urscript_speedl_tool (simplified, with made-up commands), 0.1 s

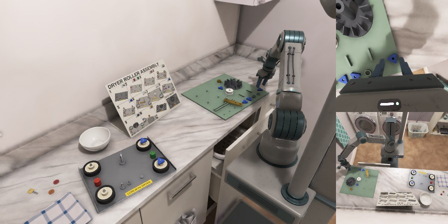R 583 769 1338, -8 98 18, 89 -1 45, 42. Base. Camera 821, -2 59 81, 100 4 0

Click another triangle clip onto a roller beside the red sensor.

speedl(in_tool([-0.010, -0.010, 0.060, 0.00, 0.00, 0.00]), a=5)
rq_move(157)
set_base([0.000, 0.000, 0.00])
